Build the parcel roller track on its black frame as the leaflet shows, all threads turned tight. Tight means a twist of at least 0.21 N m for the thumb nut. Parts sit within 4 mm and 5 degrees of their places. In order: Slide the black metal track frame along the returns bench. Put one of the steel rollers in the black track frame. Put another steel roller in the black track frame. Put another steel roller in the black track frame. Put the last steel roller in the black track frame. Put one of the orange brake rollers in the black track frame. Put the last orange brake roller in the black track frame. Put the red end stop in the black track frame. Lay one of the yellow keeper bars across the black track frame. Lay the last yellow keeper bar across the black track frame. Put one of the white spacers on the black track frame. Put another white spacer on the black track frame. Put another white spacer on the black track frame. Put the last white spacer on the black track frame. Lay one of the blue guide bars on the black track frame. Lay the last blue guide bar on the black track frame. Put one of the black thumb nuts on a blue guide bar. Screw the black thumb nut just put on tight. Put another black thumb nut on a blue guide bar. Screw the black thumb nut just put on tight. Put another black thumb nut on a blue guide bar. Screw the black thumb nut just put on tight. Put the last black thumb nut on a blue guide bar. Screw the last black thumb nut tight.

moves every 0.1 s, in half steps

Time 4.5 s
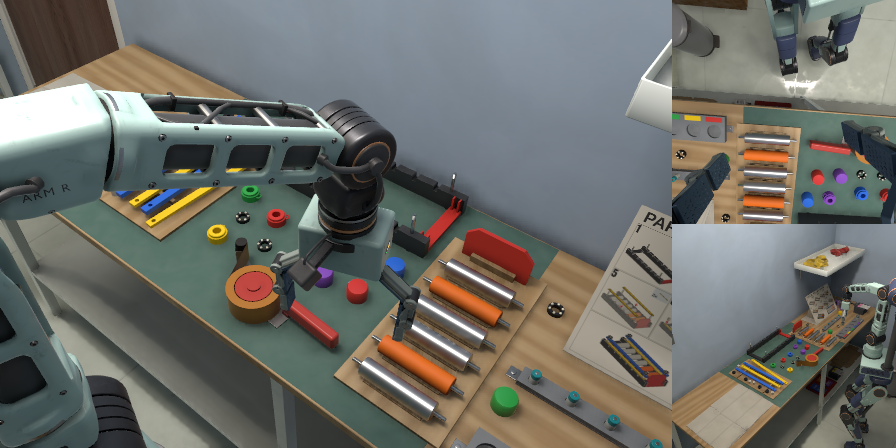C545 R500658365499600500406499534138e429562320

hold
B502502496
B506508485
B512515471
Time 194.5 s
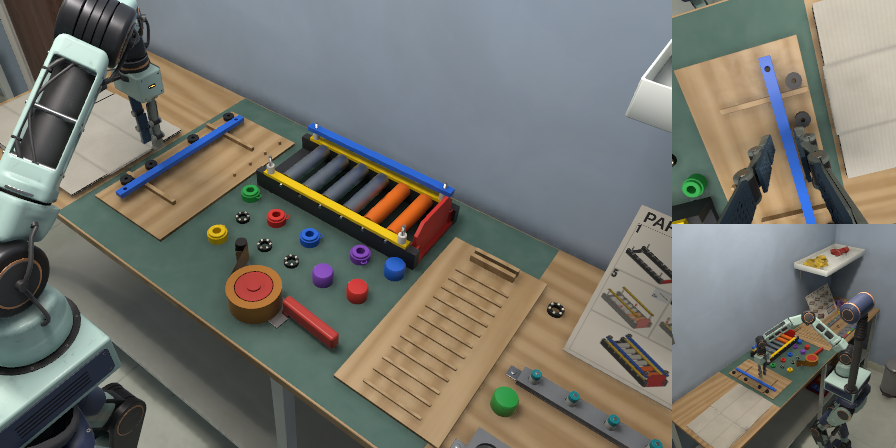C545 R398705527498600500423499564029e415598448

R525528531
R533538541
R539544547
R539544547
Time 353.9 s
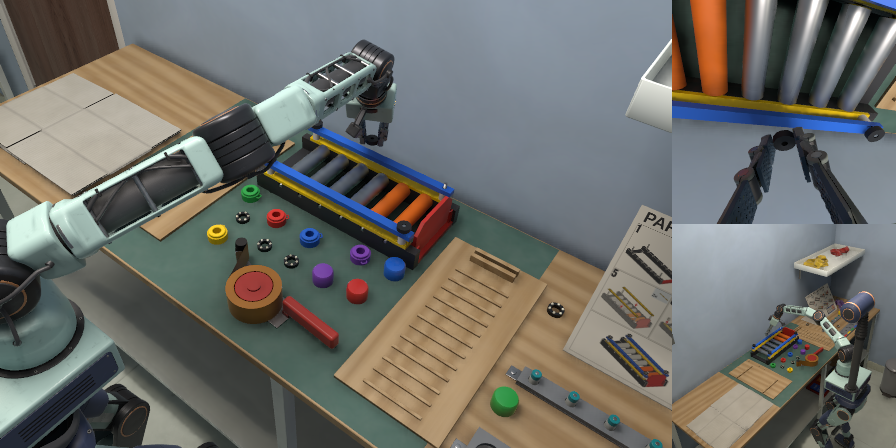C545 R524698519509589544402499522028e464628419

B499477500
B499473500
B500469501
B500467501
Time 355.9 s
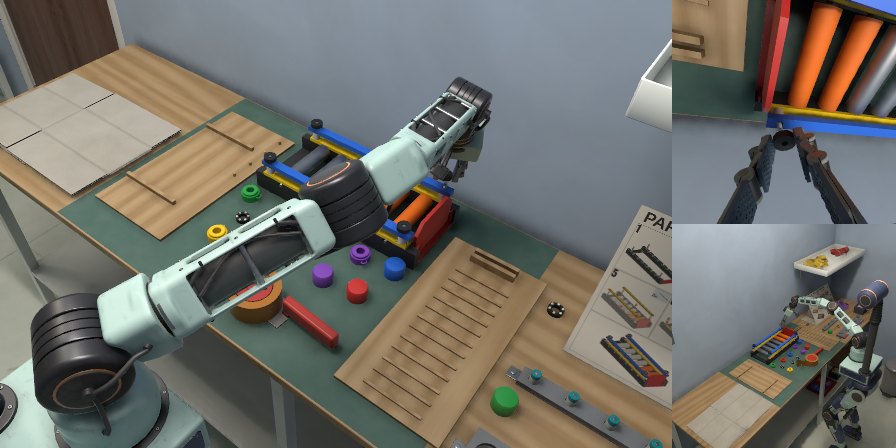C545 R561698489509589545402498522028e501628388

hold
R504500502
R508502504
R506510504
R502516502
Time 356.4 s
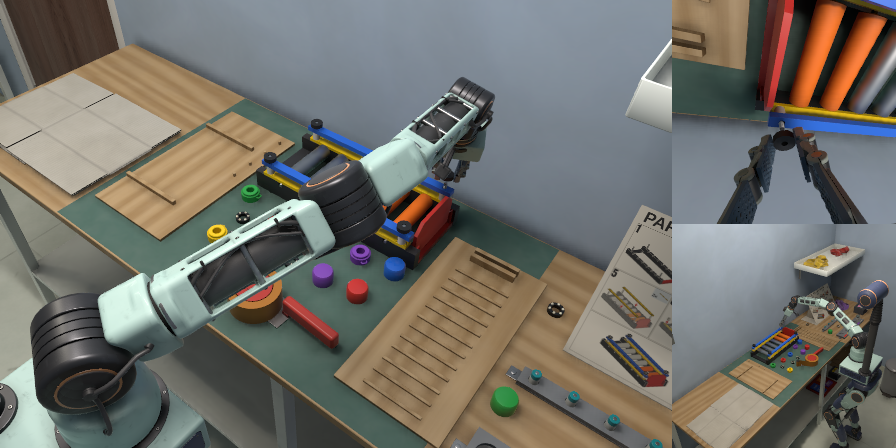C545 R562699489508589545402498522028e501630390

R500518500
R500516500
R500510500
hold
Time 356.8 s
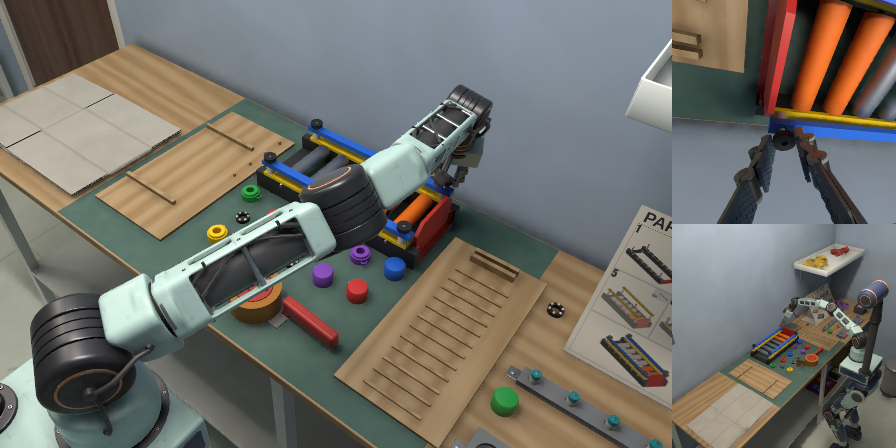C545 R562703489508589545402498522028e501631390

hold
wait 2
R500506500
R500512500500502500500
R500510500500514500500
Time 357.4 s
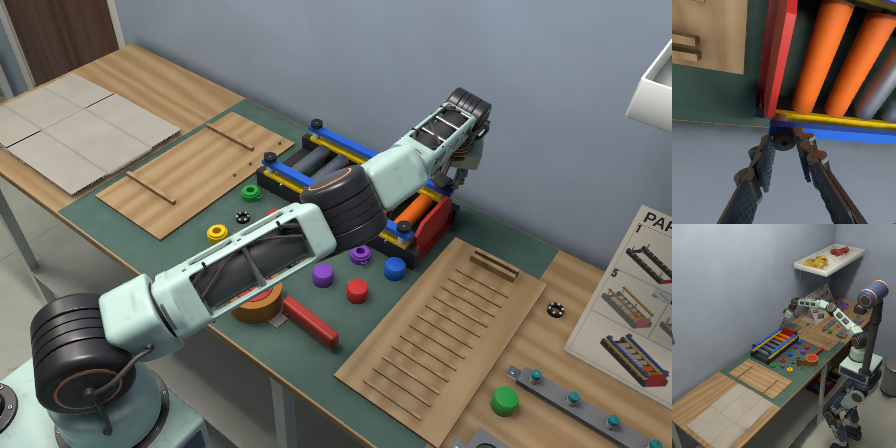C545 R562704489509589545403498524028e501632390

R498502500502528500500
R498502500500536500500
R498502500500536500500
R498500502500534500500
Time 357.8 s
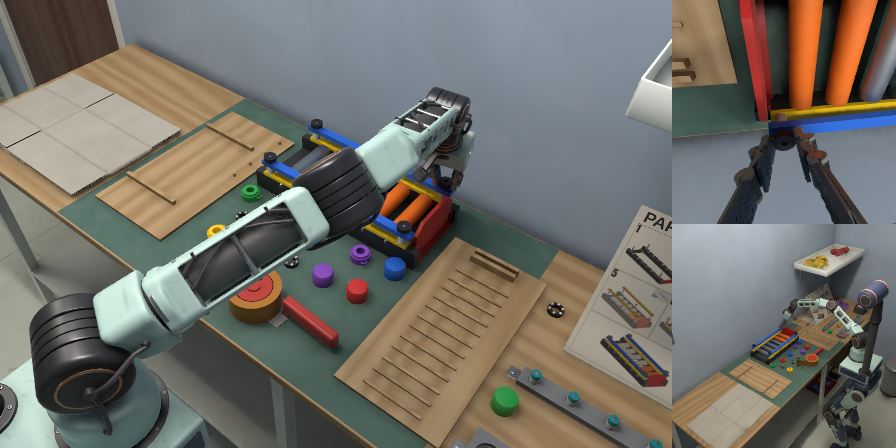C545 R561704489521589541412498548028e499624389

R498500502500534500500
R498500502500536500500
R500498502500536500500
R500498504500534500500
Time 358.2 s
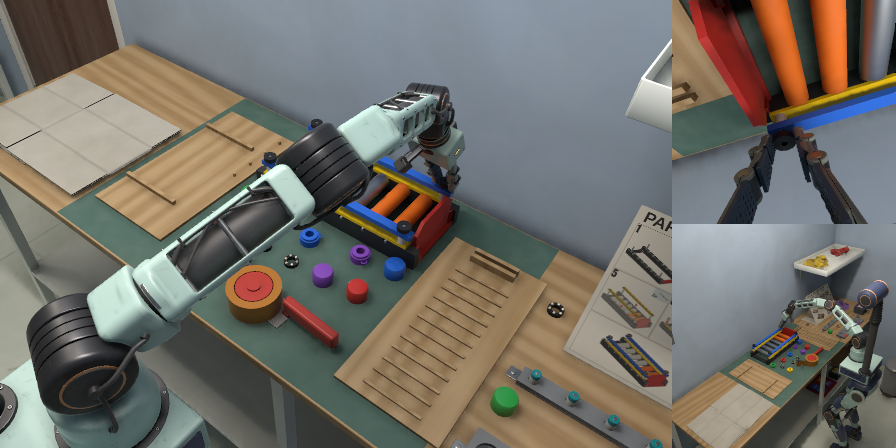C545 R561704490530589533428499570028e494619394

R500498504500534500500
R500498504500536500500
R500496504502536500500
R500496504502536500500e481506529
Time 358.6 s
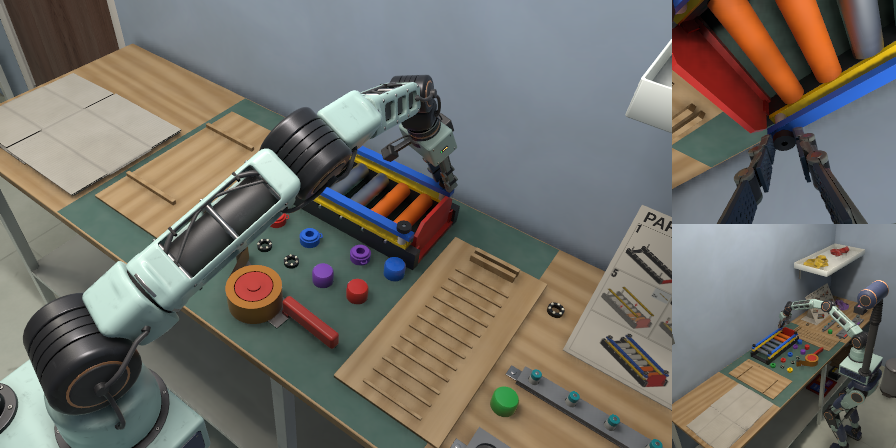C545 R560705490537590523449499586028e489618401

R500496504502536500500
R500496504502536500500
R500496504500536500500
R500496506500536498500
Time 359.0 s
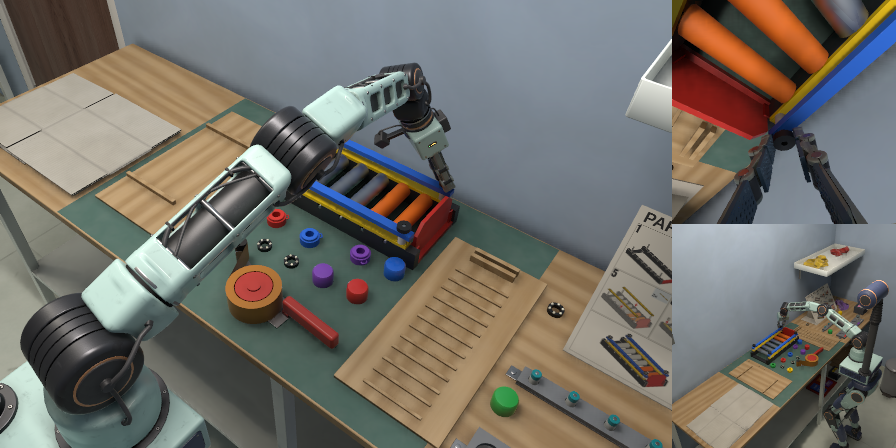C545 R560705491542590511475499597028e485623409

R500496504502532498512
R498496504502520498500
hold
hold
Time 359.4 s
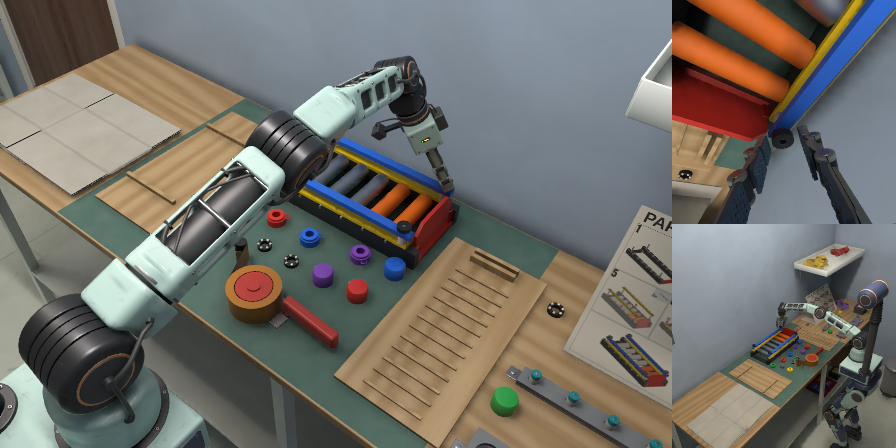C545 R560704491544590507487499599040e482627414

hold
R500500500
hold
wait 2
R502500496486460502500
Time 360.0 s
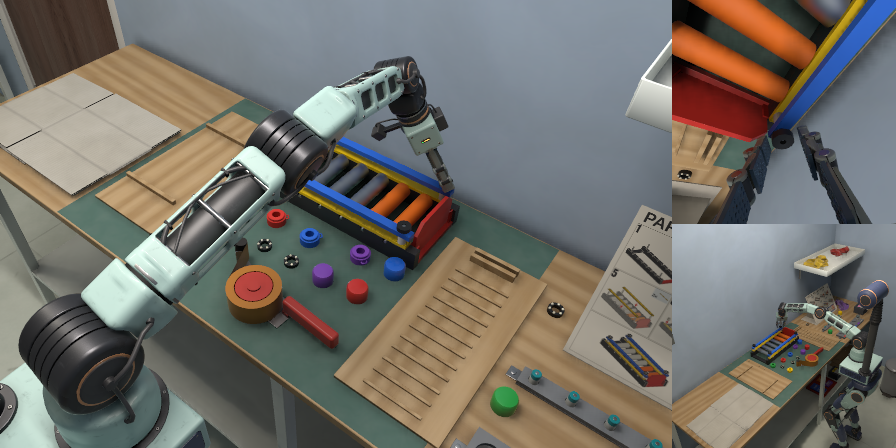C545 R560704491543590507483500599040e482627414

R504498494472418505500
R506492492470402505500
R502488496474400503500
R502492498476400499500
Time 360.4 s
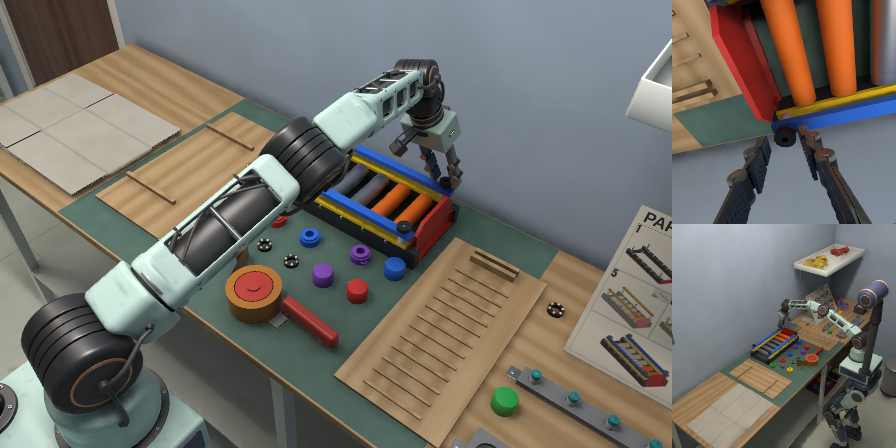C545 R561702490532593517422516560040e487626407

R504498498478400497500e527518471
R504502498482398495500
R504502496484398492500
R502500498482398485500
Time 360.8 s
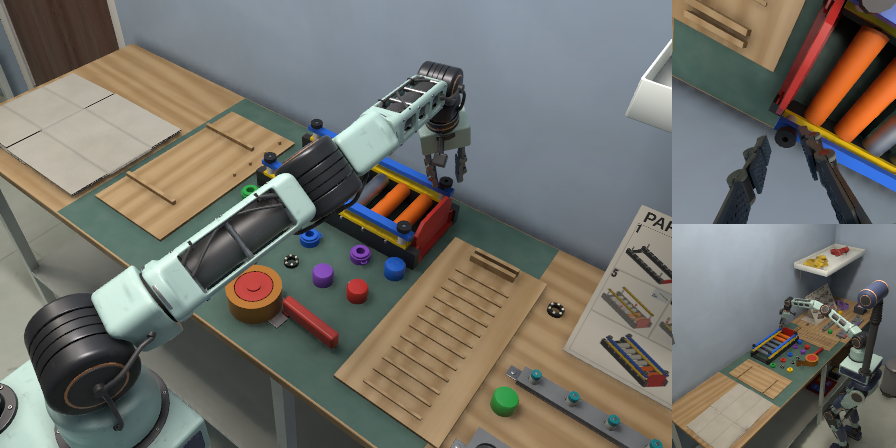C545 R562702489521594526404525488040e493630402

R500502500479400477500
R498500502477400473500
R500500500477400473500
R500500500477402473500
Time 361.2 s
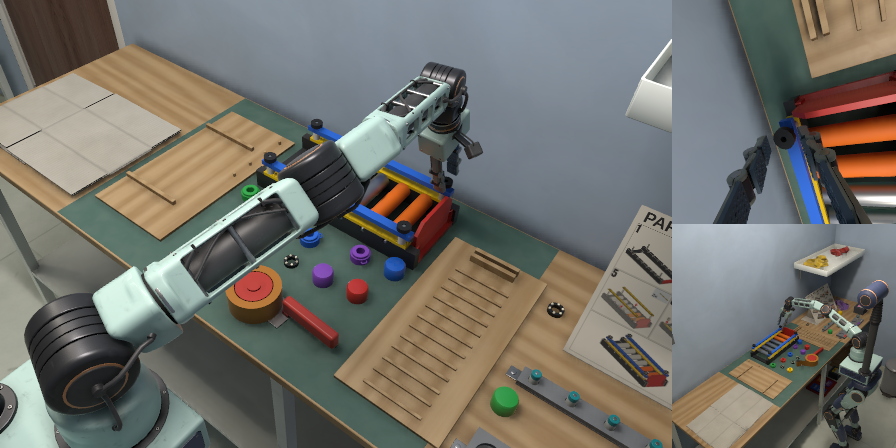C545 R562702490520594526445533423040e494631401

R500500498477402473500
R500502500477400473500e506510494
R500504502477402473500
R502510502477402473500
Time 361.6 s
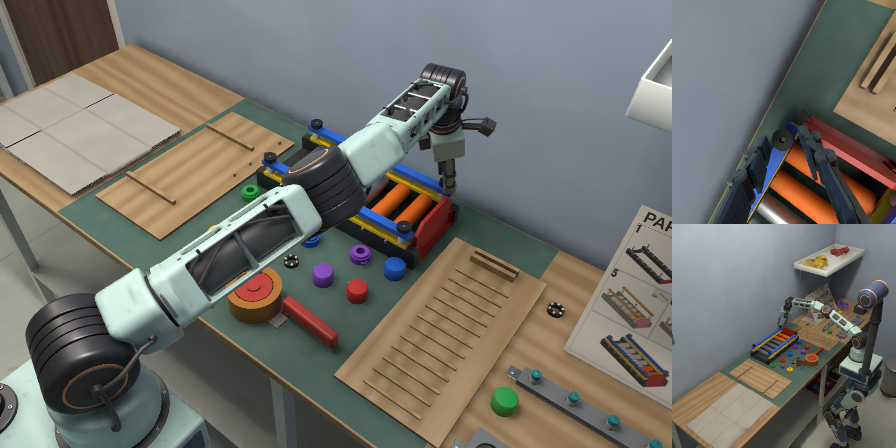C545 R562703490520594526520522405040e495632401

R500512502479408475496
R502514502488444484500
R502512502496480494489
R500508502
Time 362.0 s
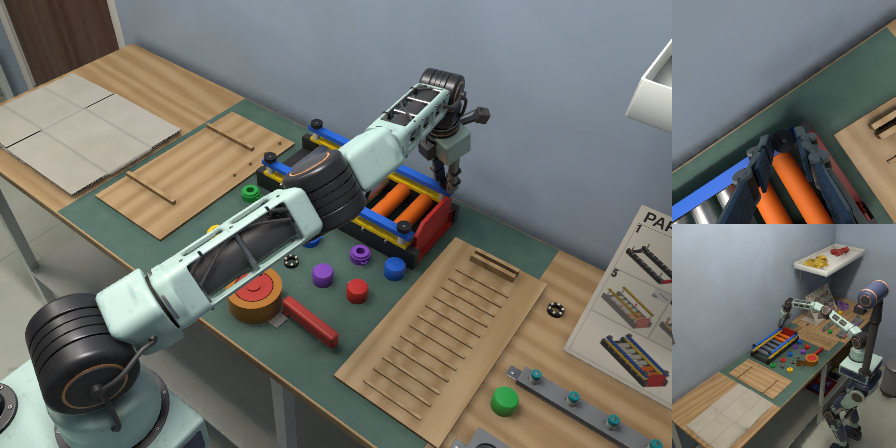C545 R562705490521594527553512416030e495634401

hold
R502504498500500500494
R502504498500508502500
R502504498510546514500
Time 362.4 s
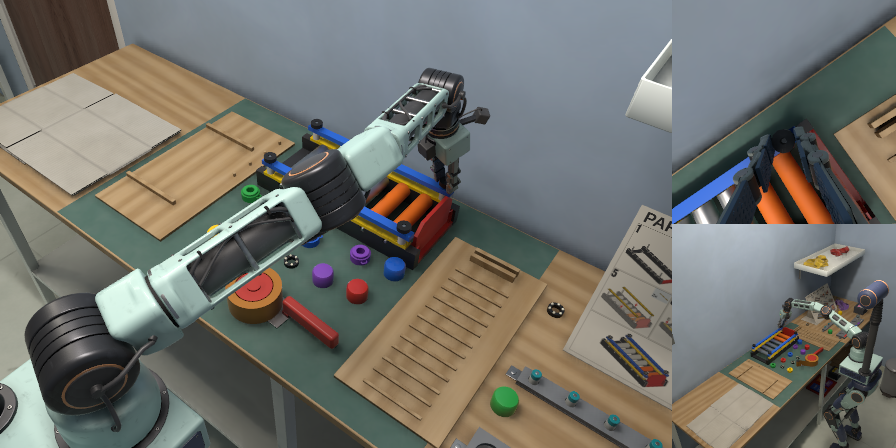C545 R562705490521594526548513413029e495634401

R502504498521588525500
R502502498525608529500
R502502498525610531500
R502500496527610531500e504498498
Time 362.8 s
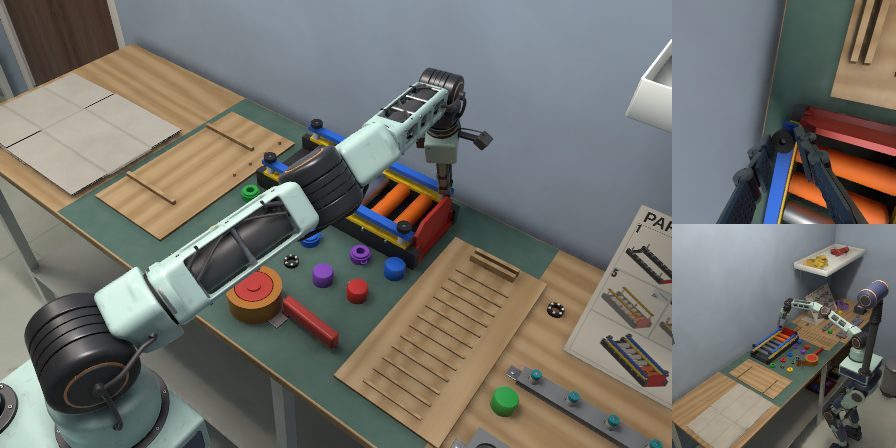C545 R562706491520594526471531410030e494634403

R502500496527610529500
R502500496525612529500
R502500494525612531500
R502500494525612531500
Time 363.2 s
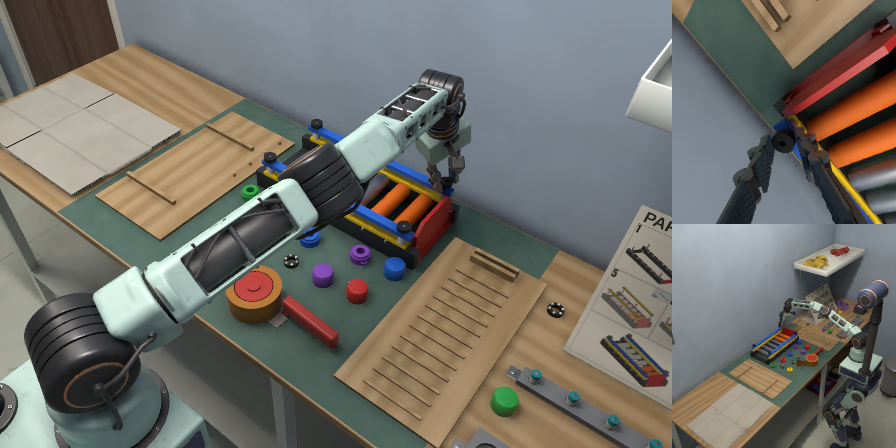C545 R562706491521594527410529469030e494632402

R502500494525610531500
R500500494523610531500
R500498494523610531500e496502500
R500498494525610531500
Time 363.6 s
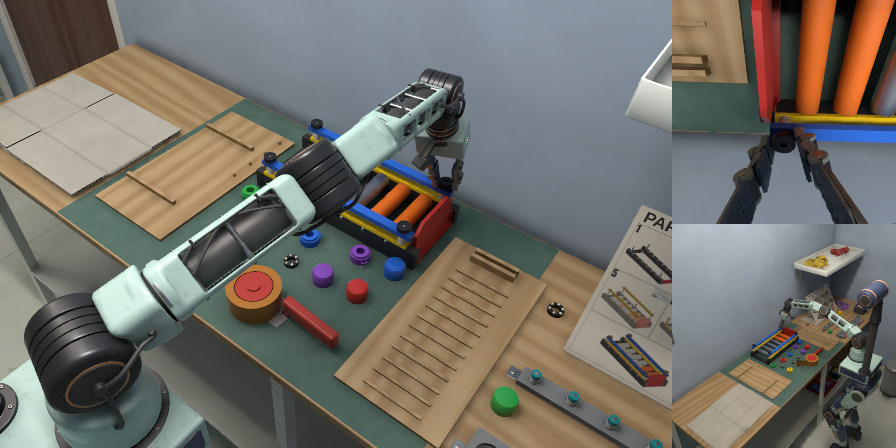C545 R562706491521594526413506549029e493632403

R500498494527610531500
R500498496527612531500
R500496496527610531500
R500496496527610531500
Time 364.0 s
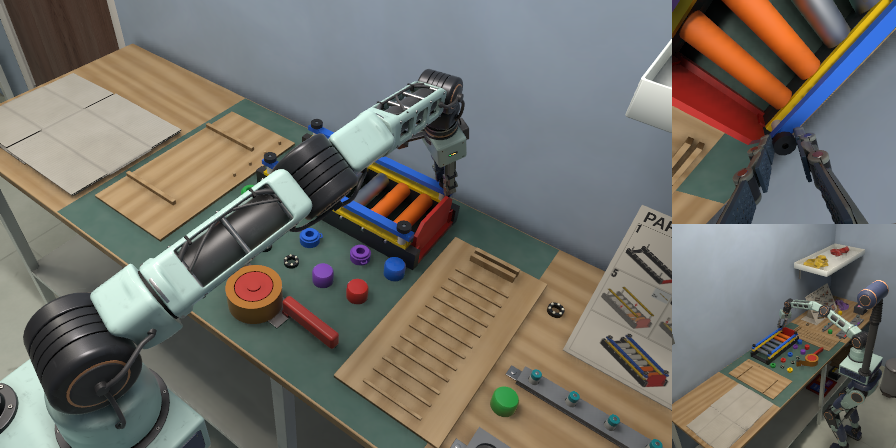C545 R562706491521594526478479595030e492630404

R502496496527610531500
R502496496527610531500
R502496494527610531500
R502496494527612531500
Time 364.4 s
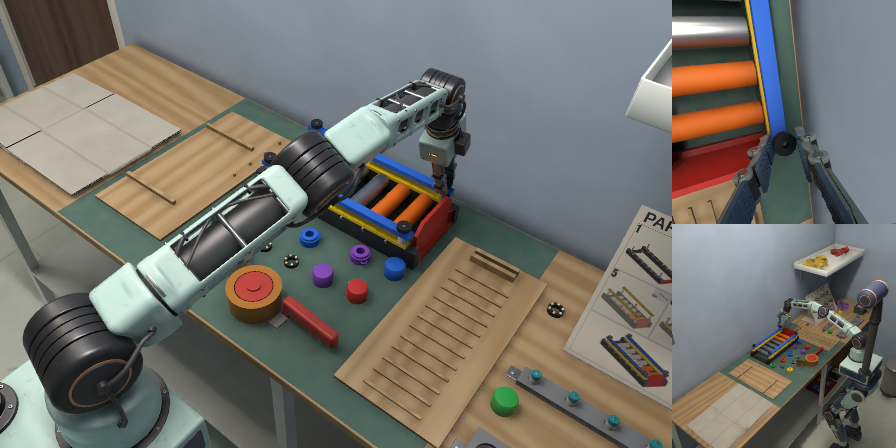C545 R562706491520594527558467574030e491630406

R500496494525612529500e498490498
R500496494523610529500
R500498494523604529510
R500498494515566520500
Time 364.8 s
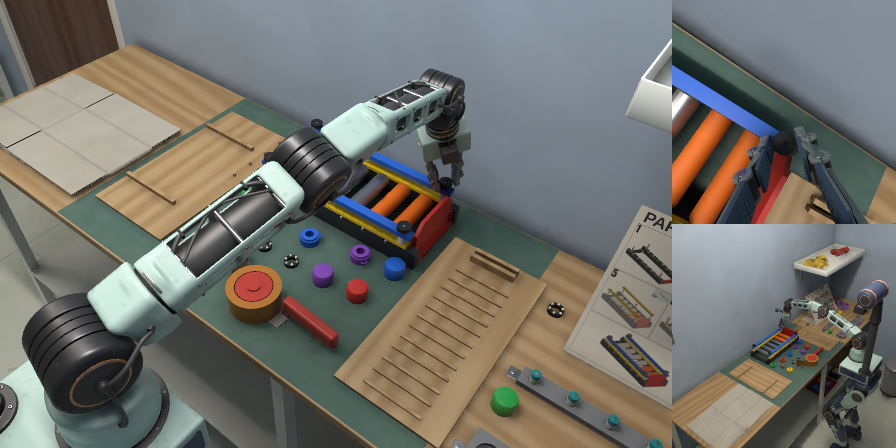C545 R562706490521594526597476507033e490629406

R498498494504524508500
hold
R500500500
hold
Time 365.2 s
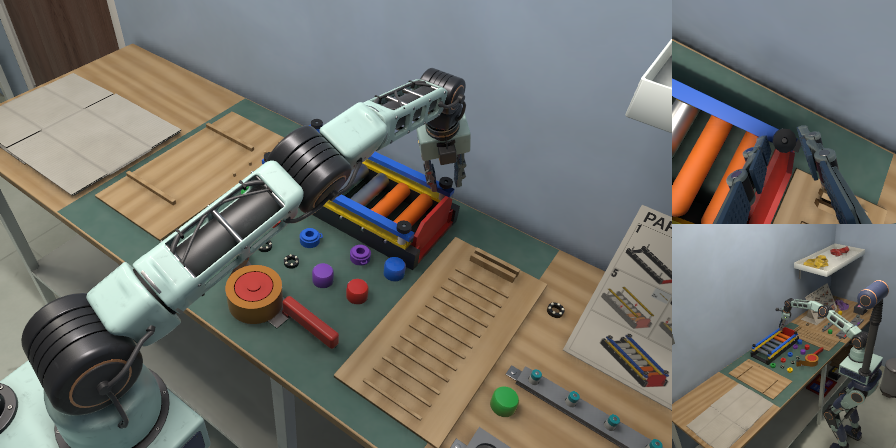C545 R562706490521594526598478502040e490629406

hold
hold
R498492500490456488500
R498484498479410475500
R498480496475392471500
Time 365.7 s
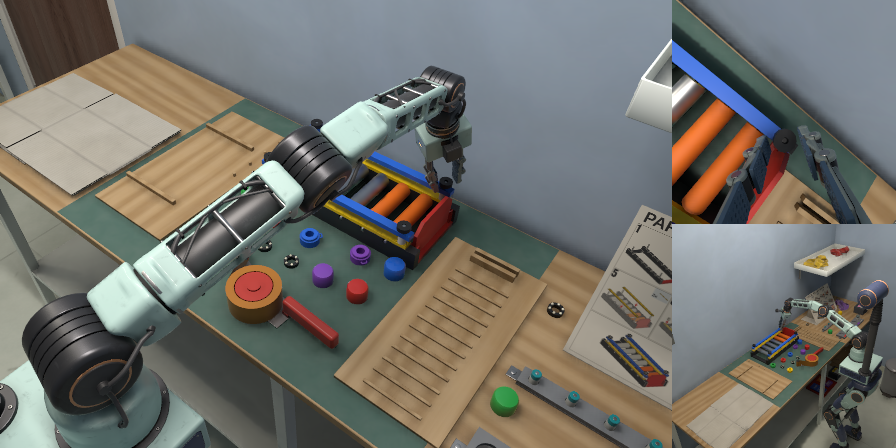C545 R561704490521594526589471535040e490628405

R500484496475392471500
R500492498475394471500
R500498500475392469500
R500500500475390469500e512506490
